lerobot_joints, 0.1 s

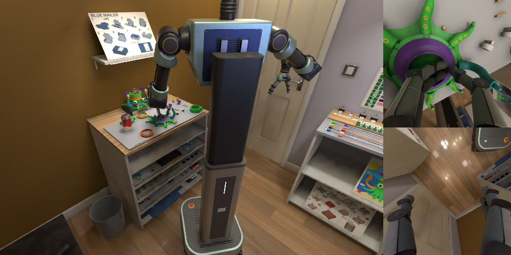R joints 6 59 78 58 -90 -100, 424 -592 1077, 0 0 -100, 0 100 0, 126, tips 0 -75 146, 12 74 147, -12 74 147. L joints 11 13 74 31 -82 98, 488 264 911, 8 -30 -95, 22 -92 31, 2, tips 0 11 145, 12 -8 145, -12 -8 146. Torso joints 945. Base. Camera -809 295 1625, 83 -15 -54, -17 -99 1
{"right_j1.pos": 5.7, "right_j2.pos": 58.6, "right_j3.pos": 78.3, "right_j4.pos": 58.2, "right_j5.pos": -89.6, "right_j6.pos": -100.0, "right_grip.pos": 100, "right_thumb_x.pos": 0.0, "right_thumb_y.pos": -74.9, "right_thumb_z.pos": 145.6, "right_index_x.pos": 11.5, "right_index_y.pos": 73.6, "right_index_z.pos": 146.7, "right_middle_x.pos": -11.5, "right_middle_y.pos": 73.6, "right_middle_z.pos": 146.7, "left_j1.pos": 10.7, "left_j2.pos": 12.8, "left_j3.pos": 73.5, "left_j4.pos": 30.7, "left_j5.pos": -81.6, "left_j6.pos": 97.8, "left_grip.pos": 2, "left_thumb_x.pos": 0.0, "left_thumb_y.pos": 10.9, "left_thumb_z.pos": 145.3, "left_index_x.pos": 11.5, "left_index_y.pos": -8.0, "left_index_z.pos": 145.3, "left_middle_x.pos": -11.5, "left_middle_y.pos": -8.4, "left_middle_z.pos": 145.8, "t1.pos": 945.0, "forward.pos": 0.0, "left.pos": 0.0, "turn_left.pos": 0.0}

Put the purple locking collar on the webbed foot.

{"right_j1.pos": 5.8, "right_j2.pos": 58.6, "right_j3.pos": 78.2, "right_j4.pos": 58.2, "right_j5.pos": -89.6, "right_j6.pos": -100.0, "right_grip.pos": 100, "right_thumb_x.pos": 0.0, "right_thumb_y.pos": -74.9, "right_thumb_z.pos": 145.6, "right_index_x.pos": 11.5, "right_index_y.pos": 73.6, "right_index_z.pos": 146.8, "right_middle_x.pos": -11.5, "right_middle_y.pos": 73.6, "right_middle_z.pos": 146.8, "left_j1.pos": 10.9, "left_j2.pos": 12.7, "left_j3.pos": 73.1, "left_j4.pos": 30.7, "left_j5.pos": -81.5, "left_j6.pos": 97.6, "left_grip.pos": 5, "left_thumb_x.pos": 0.0, "left_thumb_y.pos": 13.3, "left_thumb_z.pos": 144.7, "left_index_x.pos": 11.5, "left_index_y.pos": -11.5, "left_index_z.pos": 145.8, "left_middle_x.pos": -11.5, "left_middle_y.pos": -11.9, "left_middle_z.pos": 145.8, "t1.pos": 944.9, "forward.pos": -0.1, "left.pos": 0.0, "turn_left.pos": 0.0}
